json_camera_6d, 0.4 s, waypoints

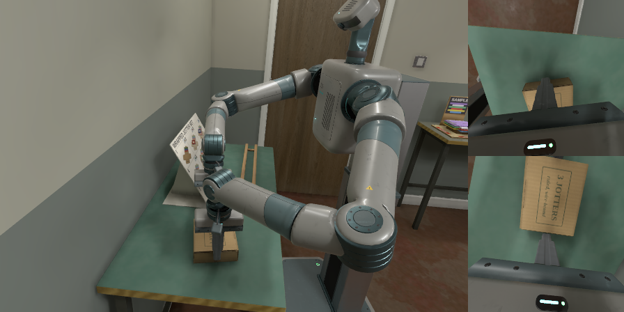R -75 211 1029, -3 96 28, -99 1 -13, 0. L -50 292 854, -6 84 53, -99 1 -13, 0. Base. Camera 670, 5 -91 -42
{"right": {"position": [-0.075, 0.211, 1.029], "rotation": [0.129, 0.283, -0.950, -0.991, 0.008, -0.132], "gripper": 0.000}, "left": {"position": [-0.050, 0.292, 0.854], "rotation": [0.117, 0.538, -0.835, -0.991, 0.009, -0.133], "gripper": 0.000}, "base": [0.000, 0.000, 0.000]}

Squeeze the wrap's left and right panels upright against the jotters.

{"right": {"position": [-0.075, 0.210, 1.025], "rotation": [0.128, 0.283, -0.950, -0.991, 0.008, -0.132], "gripper": 0.000}, "left": {"position": [-0.051, 0.289, 0.855], "rotation": [0.117, 0.539, -0.834, -0.991, 0.009, -0.133], "gripper": 0.000}, "base": [0.000, 0.000, 0.000]}
